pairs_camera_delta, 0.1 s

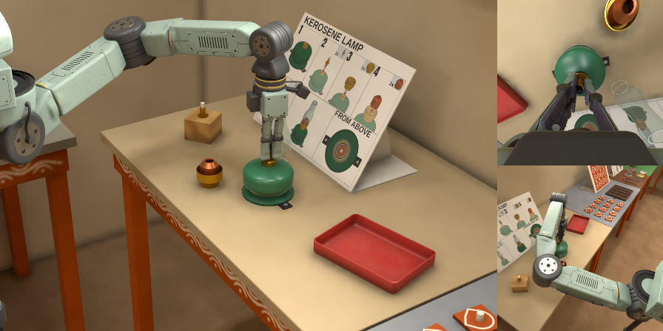R 44 -36 1776, -1 87 49, -30 -47 83, 11. Camera 959, 1 -87 -50

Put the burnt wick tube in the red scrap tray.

position x=+0 y=-4 z=-2 rotation rx=+0.0 ry=+0.0 rz=-0.1 grip=-11
